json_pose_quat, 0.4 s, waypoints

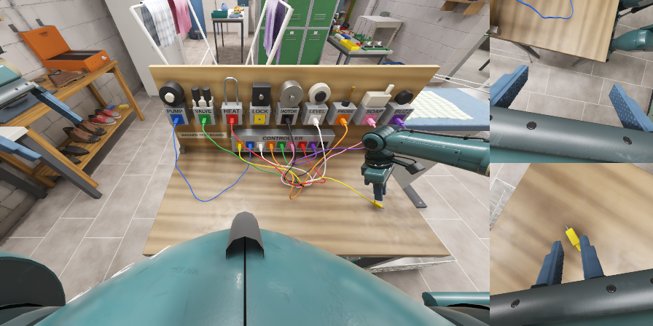R 392 -458 59, -37 -36 -86, -70 72 0, 23. L 380 402 324, 0 -44 -90, -100 0 0, 110. Base. Head 0 49. Camera 107 0 544, 66 0 -75, 0 -100 0
{"right": {"position": [0.392, -0.458, 0.059], "rotation": [0.248, 0.362, -0.893, 0.099], "gripper": 0.023}, "left": {"position": [0.380, 0.402, 0.324], "rotation": [0.159, 0.689, -0.689, 0.158], "gripper": 0.110}, "base": [0.000, 0.000, 0.000], "head": [0.000, 0.851]}

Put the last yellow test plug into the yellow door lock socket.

{"right": {"position": [0.380, -0.464, 0.017], "rotation": [0.115, 0.515, -0.848, 0.060]}}
